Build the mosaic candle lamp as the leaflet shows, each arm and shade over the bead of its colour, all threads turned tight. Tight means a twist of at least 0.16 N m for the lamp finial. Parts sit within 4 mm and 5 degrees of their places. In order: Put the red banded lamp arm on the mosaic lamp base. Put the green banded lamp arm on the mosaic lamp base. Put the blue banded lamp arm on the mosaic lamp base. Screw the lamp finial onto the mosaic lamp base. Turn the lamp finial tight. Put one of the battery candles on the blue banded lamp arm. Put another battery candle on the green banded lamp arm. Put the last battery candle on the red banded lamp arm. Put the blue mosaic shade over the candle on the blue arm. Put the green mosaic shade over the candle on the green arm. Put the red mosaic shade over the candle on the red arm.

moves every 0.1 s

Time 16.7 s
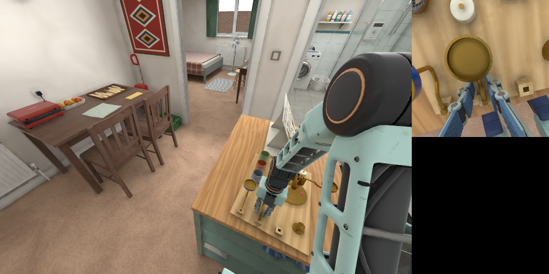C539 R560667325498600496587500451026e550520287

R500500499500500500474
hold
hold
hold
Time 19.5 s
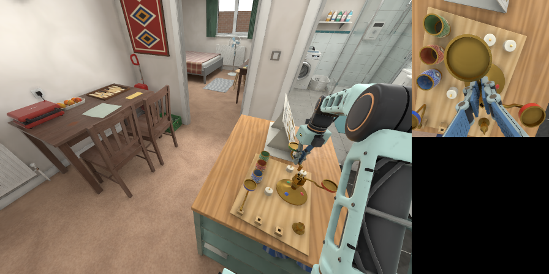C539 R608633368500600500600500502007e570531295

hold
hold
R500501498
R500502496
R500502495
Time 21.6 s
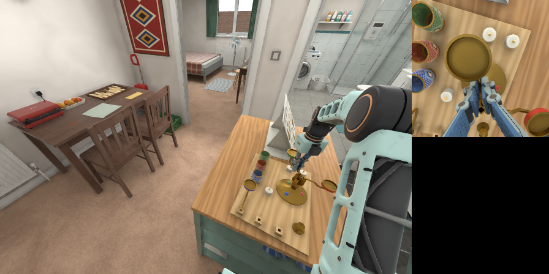C539 R608642365501600500600499501007e570532296

R500504500
R500502500
R500500500
hold
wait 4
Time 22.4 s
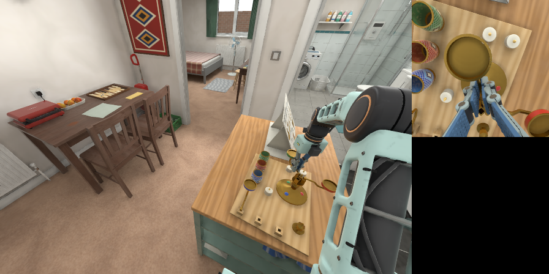C539 R608643365501600500600499501007e570533296

R500500500500500500519
hold
hold
hold
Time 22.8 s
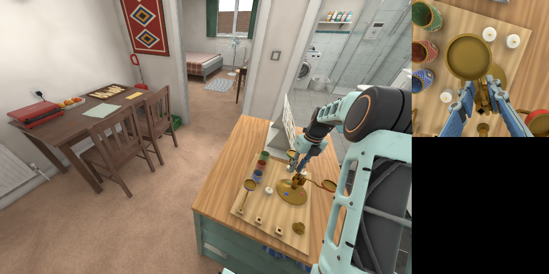C539 R608643365501600500600499501026e570533296

hold
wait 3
R499487500
R496475499500501500500
R483469492500504500500
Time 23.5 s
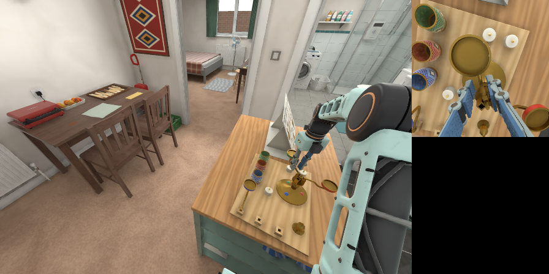C539 R607637365501600500600499501026e569530294

R468472485499508501500
R456480480499511500500
R450490477499512500500
R447495476499512501500
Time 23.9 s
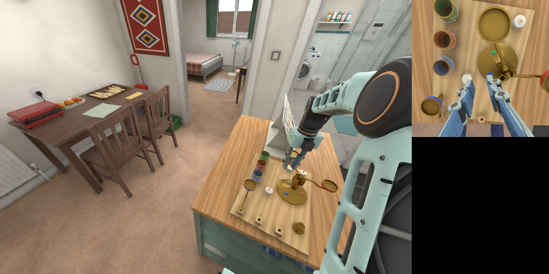C539 R592629358501600499599499488026e558520285

R448495476499513501500
R448495476498513501500
R448496476498513501500
R448497476498513501500
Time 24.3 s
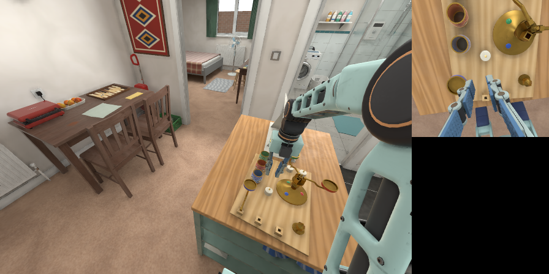C539 R566626346500600498594499467026e548512273

R449499477499512501500
R453513479499511502500
R460528482499510502500
R477540490499506501500
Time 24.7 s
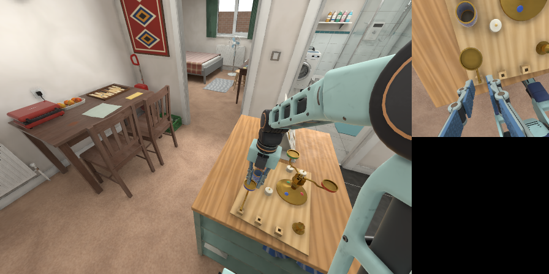C539 R548630338498600497588500453026e543510268

R491546495
R498544498
R500539499
R500529500
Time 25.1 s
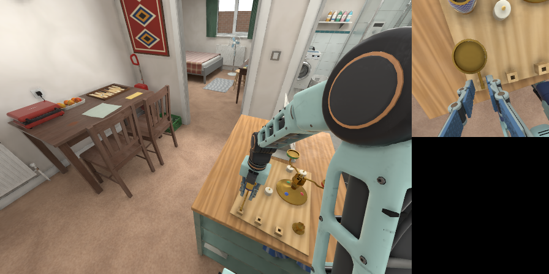C539 R543649336498600496586500450026e542515280

R500520500
R500510500
hold
hold
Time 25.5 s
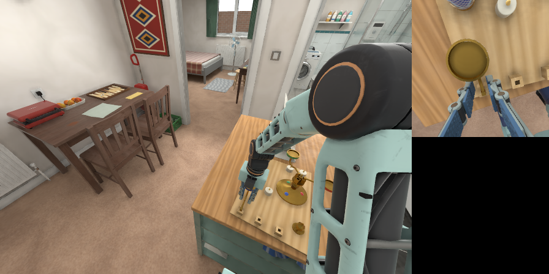C539 R543657336497600496586500450026e543518284

hold
R498510499
R496521498500499500500
R497524498
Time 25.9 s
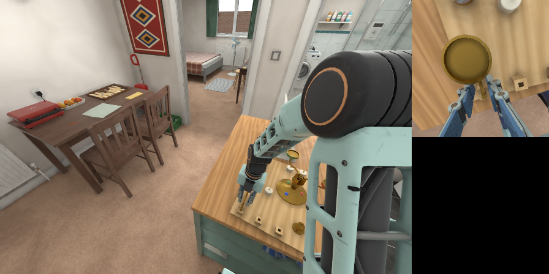C539 R542663335497600496587500450026e543519287

R499519499
R500510500
R500503500
hold
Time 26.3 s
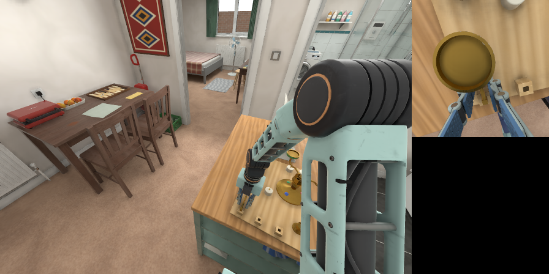C539 R542667335497600496587500450026e543522291

R500500500500500500474
hold
hold
hold
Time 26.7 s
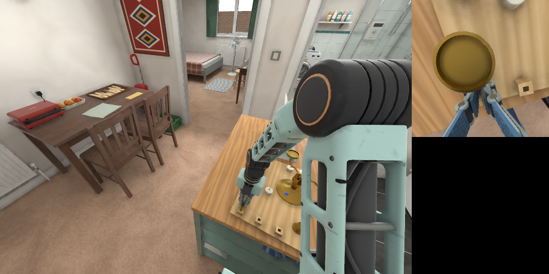C539 R542667335497600496587500450007e543522291

hold
hold
hold
hold
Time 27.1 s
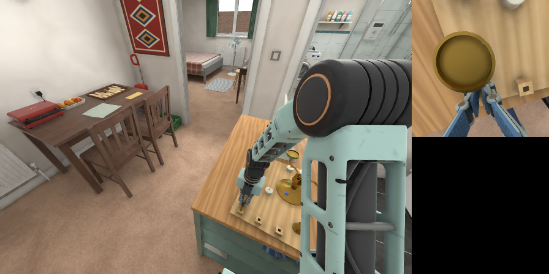C539 R542667335497600496587500450007e543522291

R500488500
R500475500500497500500
R502462500500484500500
R504456501500469500500
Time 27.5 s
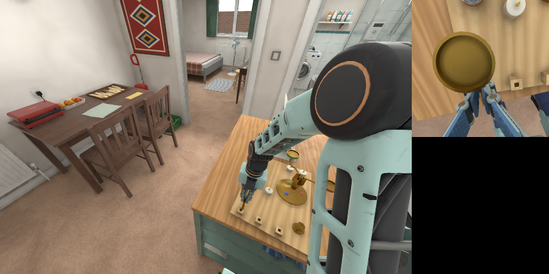C539 R543655335498600496594501466007e543517284

R510454503500458500500
R517458504500453500500
R524465505500451500500
R530474506501451500500
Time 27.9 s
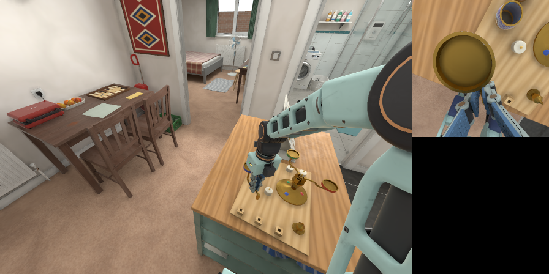C539 R549639336501600497596500526007e547512272

R537482508501449501500
R542489509500450501500
R545493510500450500500
R546495509501450500500
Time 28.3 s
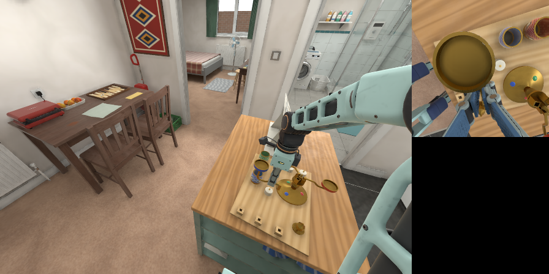C539 R567633340501600498551501586007e555512270

R547496509501450501500
R546496509500451501500
R543496509500454501500
R537497508501460501500
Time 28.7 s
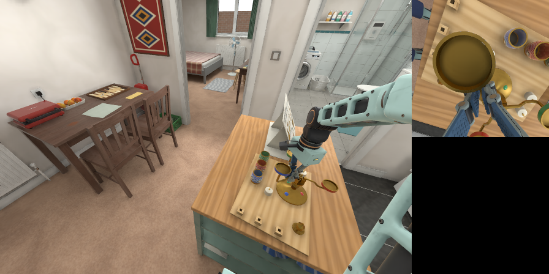C539 R587631344500600499481501598007e566515272

R525503505501469500500
R513507502500478500500
R504506501500489500500
hold
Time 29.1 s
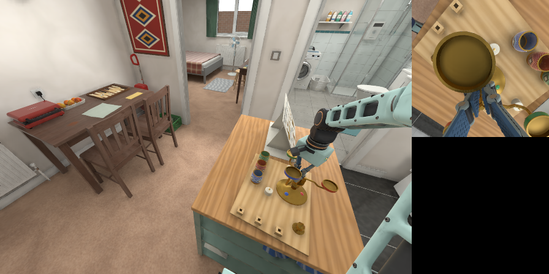C539 R595633346500600500449500586007e572518274

R500500500
hold
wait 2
R500500500
R502501501
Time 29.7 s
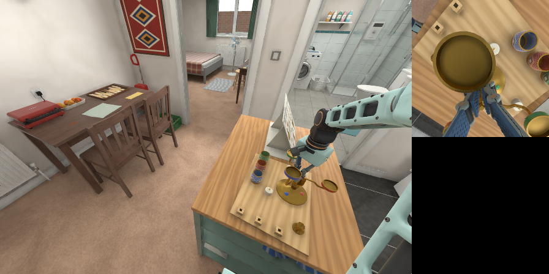C539 R595633346500600500449500586007e572518274

R504502502
R504503502500500499500
R504503502
R503503502
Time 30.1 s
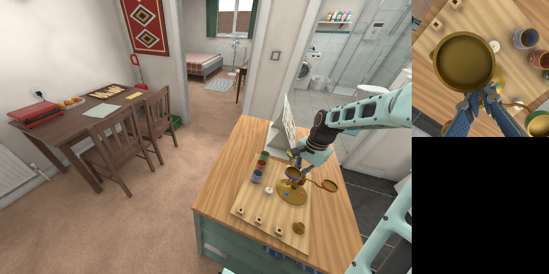C539 R597634347501600500449500586007e573519275

R503503502
R501504501
R500505500
R500505500
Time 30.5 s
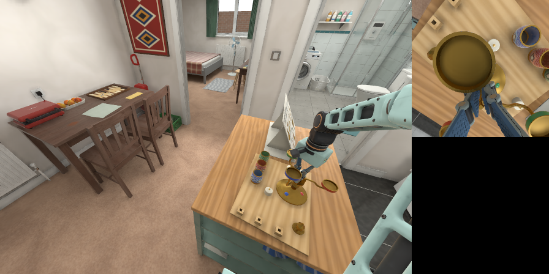C539 R597636347501600500449500586007e574520276

R500505500
R499505499
R499505499
R499505499
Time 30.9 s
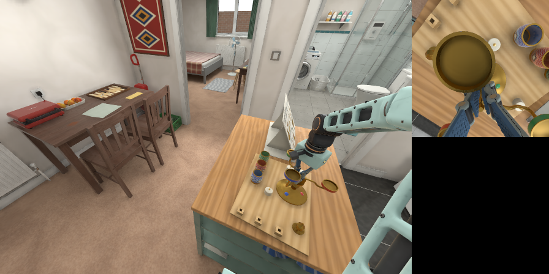C539 R597639347501600500449500586007e574520277

R499505500
R499505500
R499505500
R500505499
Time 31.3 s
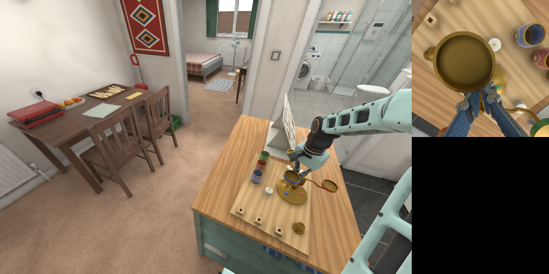C539 R597641347501600500449500586007e575521278

R500505499
R500505500
R499504500
R500499500
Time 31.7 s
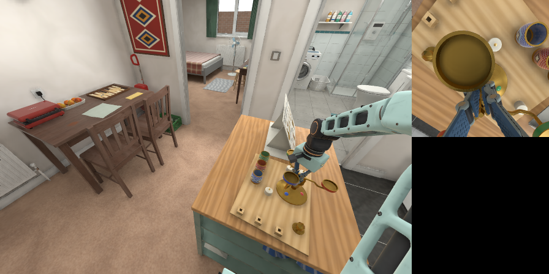C539 R598642347501600501449500586007e575522279

hold
hold
hold
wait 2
R499500500500500500519
